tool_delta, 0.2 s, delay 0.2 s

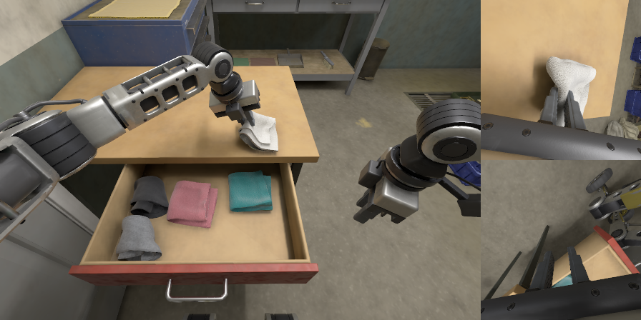R 239 378 201, -6 100 4, -48 0 -87, 24. L 20 369 462, 35 90 27, 94 -33 -10, 12. Base. Head 0 49. Camera 1229, 0 75 66, 100 0 0

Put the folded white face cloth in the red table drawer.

L513544438496498497495 B500500500 E499501
